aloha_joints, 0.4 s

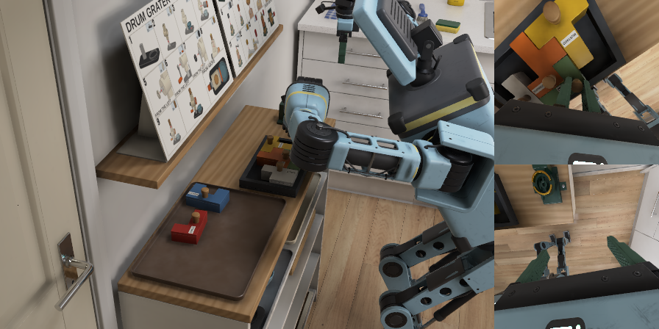R joints 164 70 -91 119 -57 115 -123, 359 -341 236, 0 0 -100, 0 -100 0, 110. L joints 135 18 -92 107 97 -81 31, 451 -4 60, 7 -12 -99, -84 -54 1, 20. Torso joints 322. Base. Camera 340 1582 1010, 14 -83 -54, -98 -17 1
[2.350, 0.318, -1.613, 1.863, 1.699, -1.413, 0.545, 0.18, 2.857, 1.213, -1.580, 2.069, -0.998, 2.008, -2.155, 1.00, 0.322, 0.000, 0.000, 0.000]

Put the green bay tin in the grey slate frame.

[2.345, 0.318, -1.617, 1.864, 1.693, -1.410, 0.546, 0.00, 2.856, 1.213, -1.580, 2.069, -0.999, 2.008, -2.156, 1.00, 0.322, 0.000, 0.000, 0.000]
